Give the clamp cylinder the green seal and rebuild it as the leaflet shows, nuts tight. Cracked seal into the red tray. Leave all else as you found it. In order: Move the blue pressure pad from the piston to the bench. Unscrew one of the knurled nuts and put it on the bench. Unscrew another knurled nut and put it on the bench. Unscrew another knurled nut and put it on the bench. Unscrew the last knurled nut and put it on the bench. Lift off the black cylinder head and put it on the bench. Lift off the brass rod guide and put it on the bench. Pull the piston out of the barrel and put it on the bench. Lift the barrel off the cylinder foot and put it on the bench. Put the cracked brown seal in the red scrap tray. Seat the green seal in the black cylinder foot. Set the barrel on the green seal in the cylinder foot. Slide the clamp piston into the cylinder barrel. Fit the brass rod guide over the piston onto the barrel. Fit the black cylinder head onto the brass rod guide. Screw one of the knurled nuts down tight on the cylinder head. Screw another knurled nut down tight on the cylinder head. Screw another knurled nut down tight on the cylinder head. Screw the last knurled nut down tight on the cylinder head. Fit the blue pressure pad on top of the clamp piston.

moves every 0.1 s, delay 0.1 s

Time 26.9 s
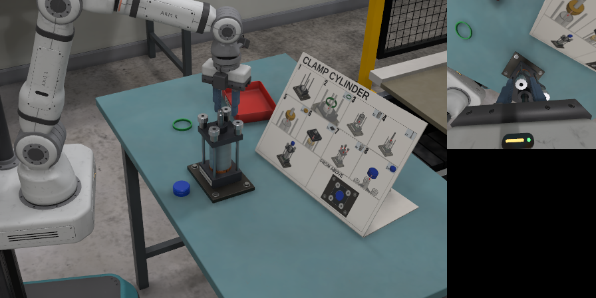C535 R504711587500600499581500441036e413634583

R500500500500563500500
R499500500500563500500
R500499500500563500500
R500500500501564500500
R500500500501564500500
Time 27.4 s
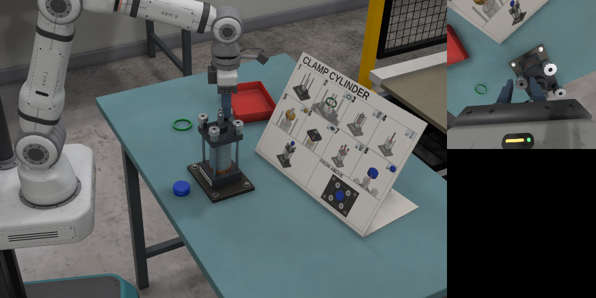C535 R504711587500600500473500404036e413635583

R499500500500564500500
R500499500500563500500
R500500500500563500500
R500500500500563500500
R500500500500564500500
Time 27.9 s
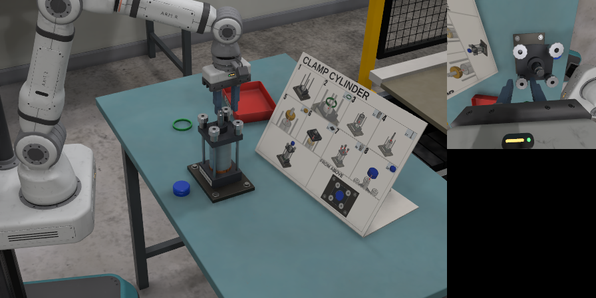C535 R504711587500600500402500482036e413634583

R500500500500564500500
R500500500500563500500
R500500500500563500500
R500499500500563500500
R500499500500560500478
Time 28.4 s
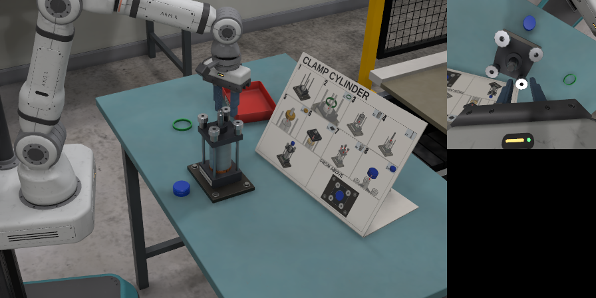C535 R504711587500600501431500573036e413634583

R500500500499539500500
R500500500499516500500
hold
hold
hold
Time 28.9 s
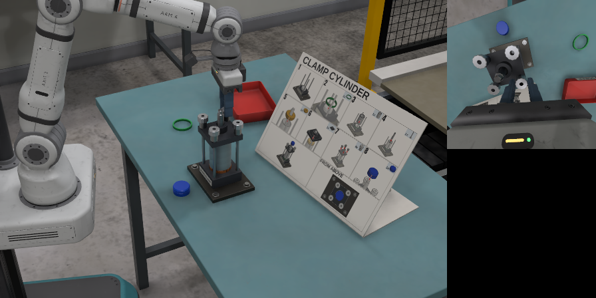C535 R504711587500600500470500596026e413634583

R500500500500496500490
R500500500500476500500
R500500500500453500500
R500500500500439500500
R500500500501437500500
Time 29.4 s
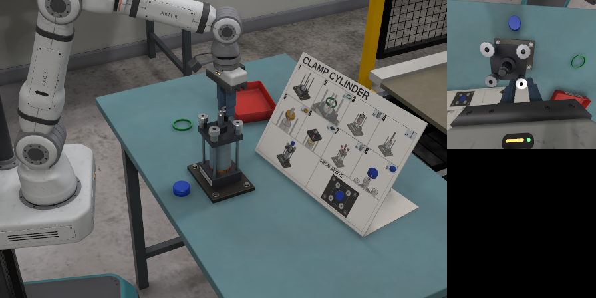C535 R504711587500600500426500567026e413634583

R500499500501436500500
R500499500500436500500
R500499500500436500500
R500499499500437500500
R500499499500437500500
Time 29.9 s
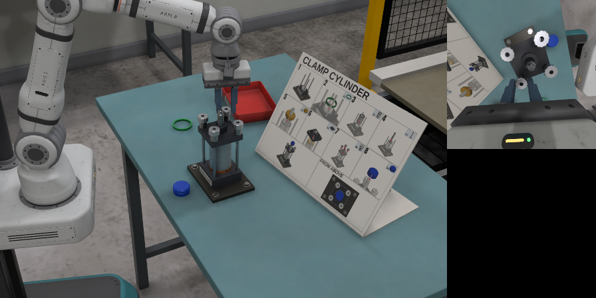C535 R503711587500600501412500453026e413634583

R501499499500437500500
R501499500500436500500
R501499500500436500500
R501499500500436500500
R501499500500437500500
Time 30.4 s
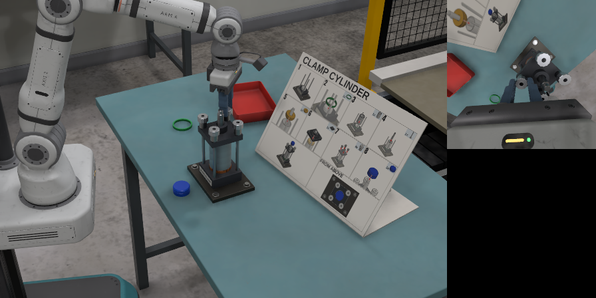C535 R503711587499600500503500400026e413634583

R501499500500437500500
R501499500500436500500
R501499500500436500500
R501499500500436500500
R501499500500437500500
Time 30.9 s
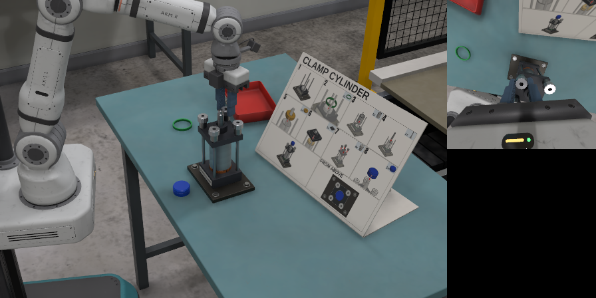C535 R503711587500600499585500448026e413634583

R501499501500437500500
R501499501500436500500
R500499501500436500500
R500499501500436500500
R500499501500437500500
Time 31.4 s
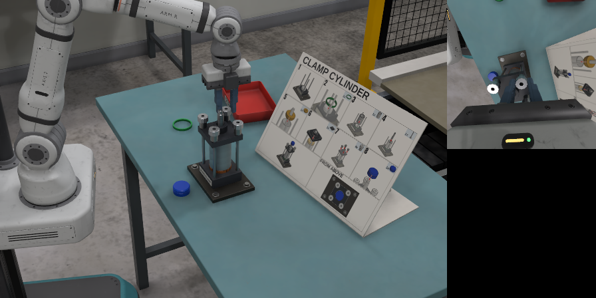C535 R504711587500600499585500553026e412634583

R500499501500437500500
R500499501500441500500
R500499500500461500500
R500499500500483500500
hold
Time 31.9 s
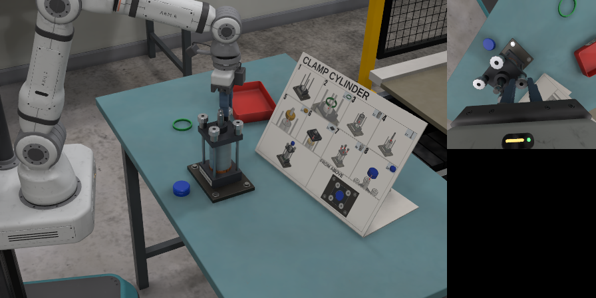C535 R504711587501600500522500598026e412634583

hold
R500499500500500500510
hold
hold
hold
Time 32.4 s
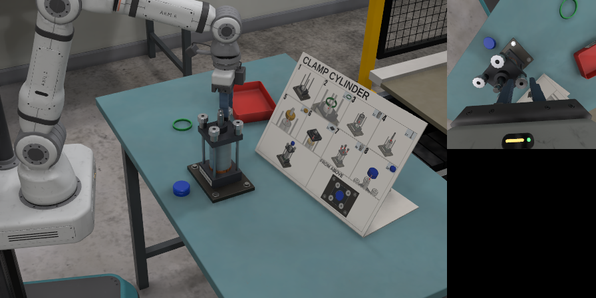C535 R504710587501600500522500598036e412634583

R500501500500504500500
R500500500500525500500
R499500500500548500500
R499500500500561500500
R500500500500563500500
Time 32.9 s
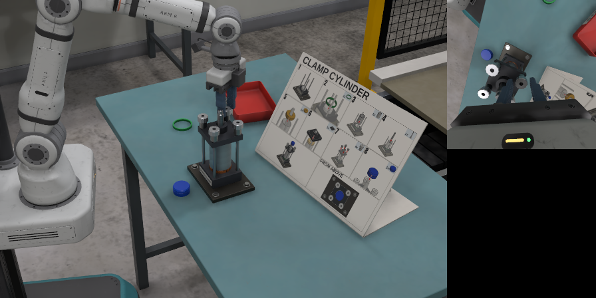C535 R503711587501600500569500572036e412634583

R500500500500563500500
R500500500500563500500
R499500500500564500500
R500499500500564500500
R500500500500563500500
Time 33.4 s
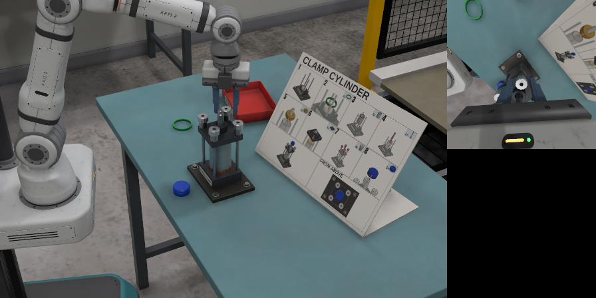C535 R504711587500600499595500470036e413634583

R500500500500563500500
R500500500500564500500
R500499500500564500500
R500500500500563500500
R500500500501563500500
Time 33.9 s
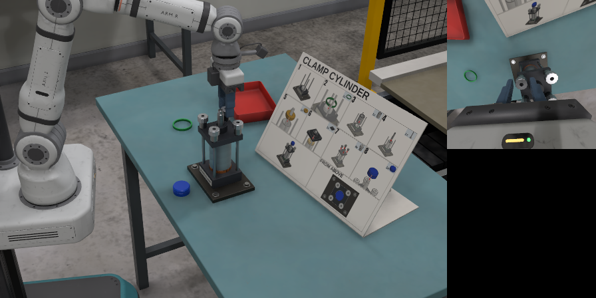C535 R504710587500600499516500401036e413634583

R500500500501563500500
R499500500500564500500
R499500500500564500500
R500500500500563500500
R500499500500563500500
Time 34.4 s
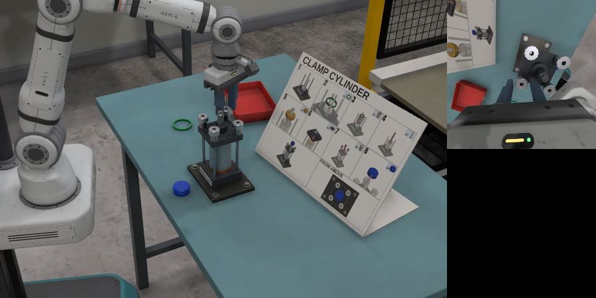C535 R504711587500600501413500450036e413634583

R500499500500564500500
R500499500500564500500
R500500500500563500500
R500500500500563500500
R500500500500563500500
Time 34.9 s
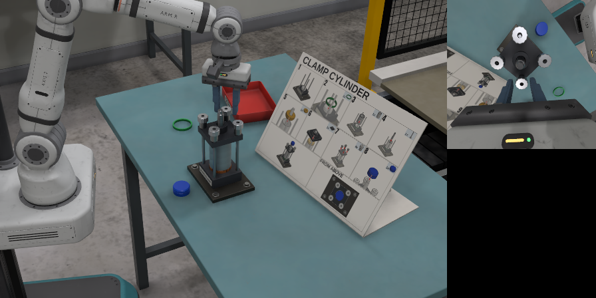C535 R504711587500600501417500556036e413634583

R500500500500564500500
R500500500500560500478
R500500500500539500500
R500499500499516500500
hold
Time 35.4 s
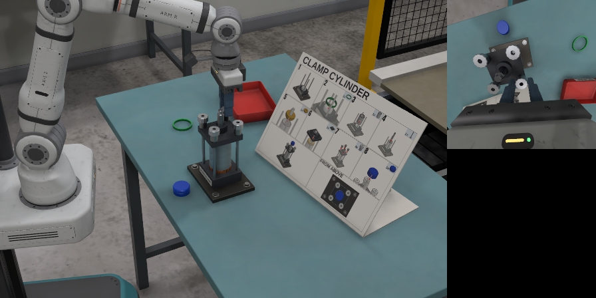C535 R504711587500600500471500596026e413634583

R500500500500496500490
R500500500500475500490
R500500500500452500500
R500500500500439500500
R500500500500437500500
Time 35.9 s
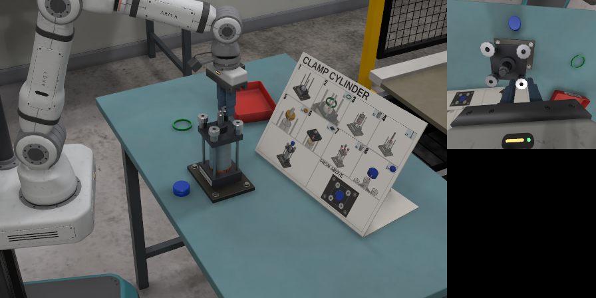C535 R504711587500600500419500558026e413634583

R500500500500437500500
R500500500501437500500
R500500500501436500500
R500500500500436500500
R500500500500436500500
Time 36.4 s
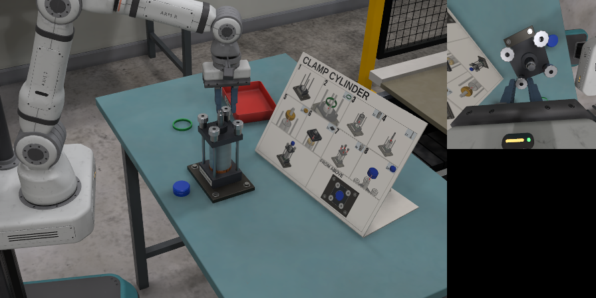C535 R503710587500600500407500463026e413634583

R500500500500437500500
R501500500500437500500
R501499500500437500500
R501499500500436500500
R501499500500436500500
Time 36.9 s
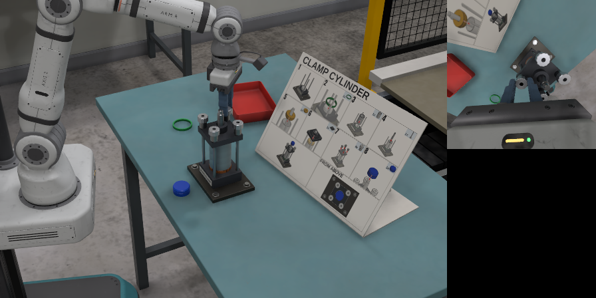C535 R503710587499600500491500400026e413634583

R501499500500436500500
R501499500500437500500
R501499500500437500500
R501499500500436500500
R501499500500436500500
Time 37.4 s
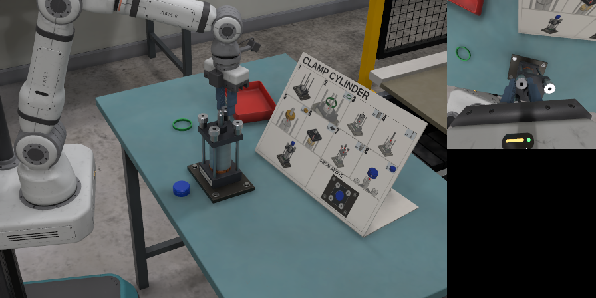C535 R503710587500600499585500448026e413634583

R501499500500436500500
R501499500500437500500
R500499500500437500500
R500499500500437500500
R500499500500436500500
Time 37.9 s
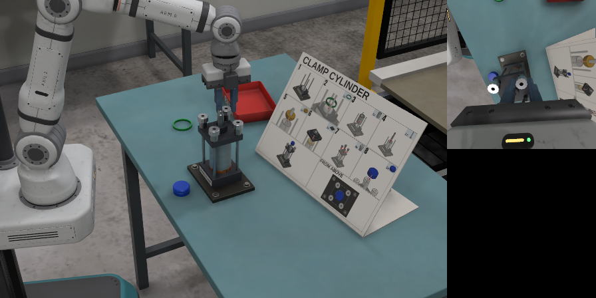C535 R504710587501600499585500553026e412634583

R500499500500436501500
R500499500500440501500
R500499500500461500500
R500499500500484500500
hold
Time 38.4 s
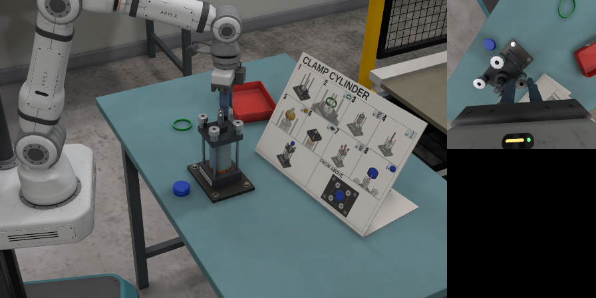C535 R504710587500600500522500598026e413634583

hold
R500500500500500500510
hold
hold
hold
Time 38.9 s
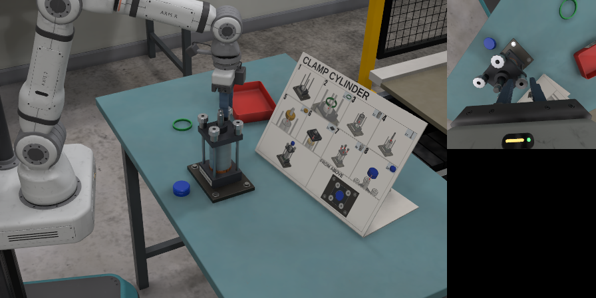C535 R504710587500600500522500598036e413634583

R500499500500504500500
R500499500500525500500
R500500500500548500500
R499500500500561500500
R499500500500563500500
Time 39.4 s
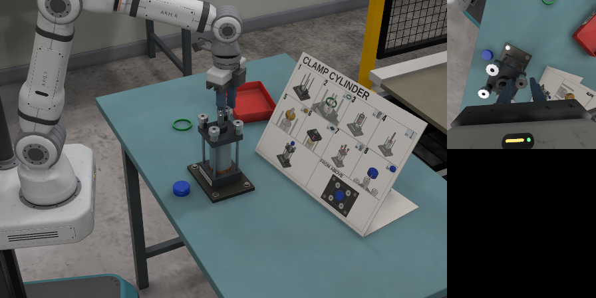C535 R504710587500600500569500572036e413634583

R500500500500564500500
R500500500500564500500
R500500500499564500500
R500499500499564500500
R500500500500564500500
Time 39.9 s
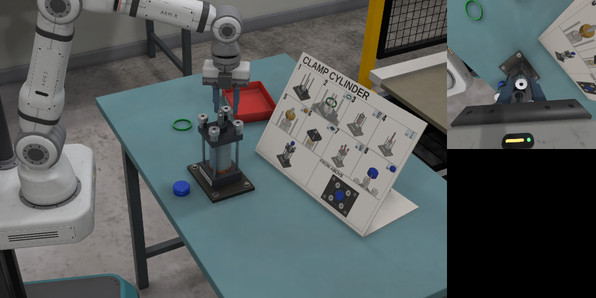C535 R504710587500600499591500459036e413634583

R500500500500564500500
R499500500500564500500
R500500500500564500500
R500500500500564500500
R500500500500560500478
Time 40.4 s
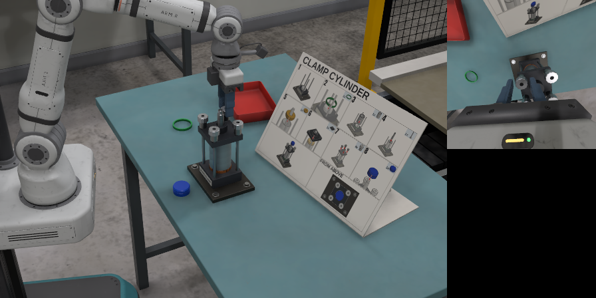C535 R504710587499600500503500400036e413634583

R500499500500539500500
R500499500500516500500
hold
R500500500
hold
R500500500500496500490
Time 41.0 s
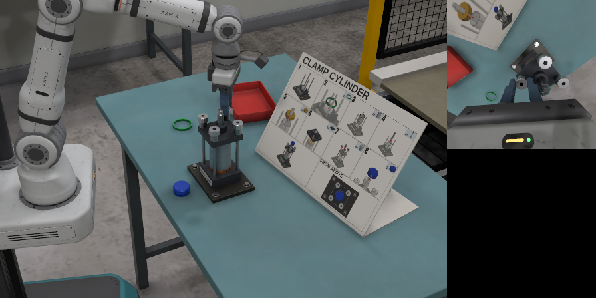C535 R504710587499600500480500402026e413634583

R500500500500475500500
R500500500500452500500
R500500500501439500500
R500500500500437500500
R500500500500436500500
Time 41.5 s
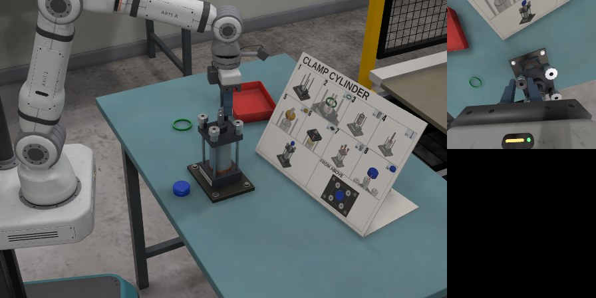C535 R504710587500600500553500415026e413634583

R500500500500436500500
R500500500500436500500
R500500500500436500500
R500500500500436500500
R500500500500436500500
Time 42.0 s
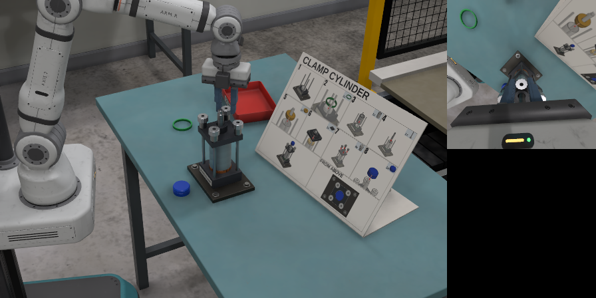C535 R503710587500600499599500510026e412634583

R500500500500436500500
R501500500500436500500
R500500500500436500500
R500499500500440500500
R500496500500461500500
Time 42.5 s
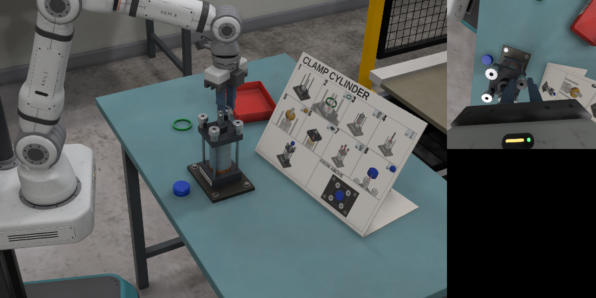C535 R504710587500600500545500589026e412634583

R500492500500484500500
R500493500500497500500
hold
hold
hold
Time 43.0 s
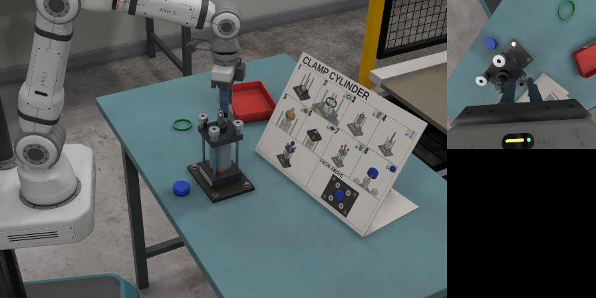C535 R504708587500600500522500598026e412634583

hold
hold
R500501500
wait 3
R500487500500504500500
R499477501500510500500
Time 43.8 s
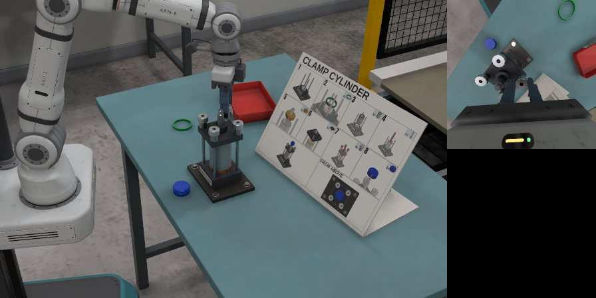C535 R504708587500600500522500597026e412634583

R495475504500527500500
R490486509500543500500
R484505516500553500500
R479525522500555500500
R477540523500555500500
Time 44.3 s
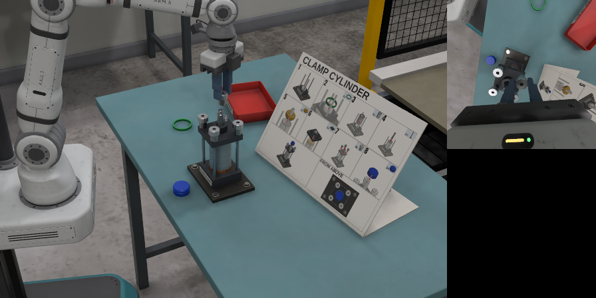C535 R499703591500600500576500566026e406633584

R478546522501555500500
R480549520501555500500
R482550518500555500500
R485552516500555500500
R487552513501555500500
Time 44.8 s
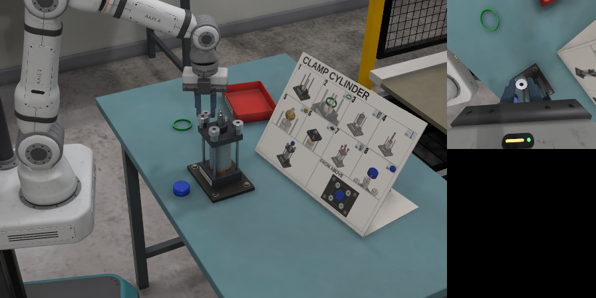C535 R488730602500600499594500467026e405633586

R491549508501556500500
R495542505500553500500
R497532502500537500500
R499523501500520500500
R499512500
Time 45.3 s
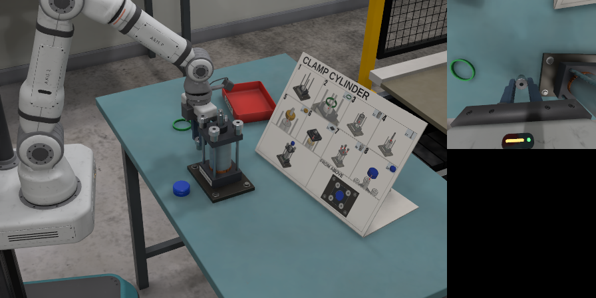C535 R485749605500600500548500412026e413635588

R500504500500502500500
hold
hold
R500501500500500500511
hold
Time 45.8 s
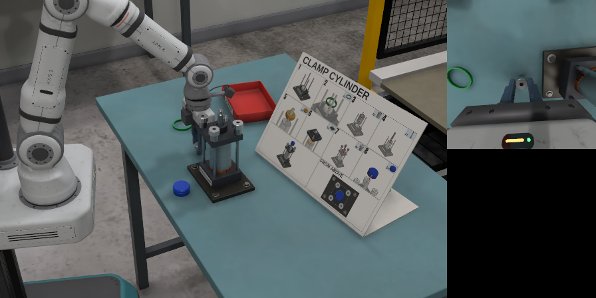C535 R485750605500600500546500411031e414635588

hold
hold
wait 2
R500485500500504500500
R500470499500512500500
R501454498500530500500
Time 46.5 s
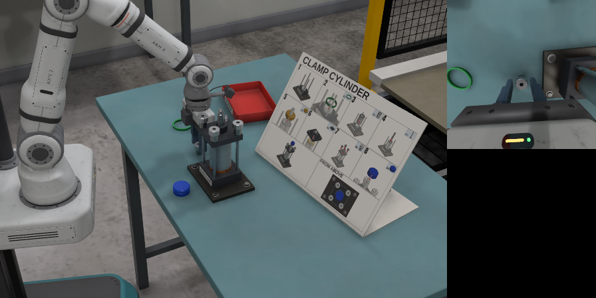C535 R485745605500600500540500408037e411634588

R501448496500547500500
R503443492500557500500
R503442488500559500500
R505443484500559500500
R506445480500560500500
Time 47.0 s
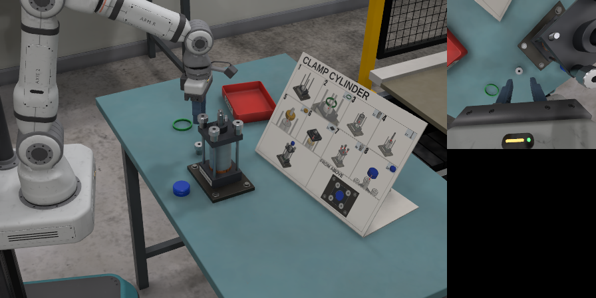C535 R486720601500600500460500408037e399632584

R506446476500560500500
R507448473500560500500
R509451469500559500500
R510454465500559500500
R511459460500559501500
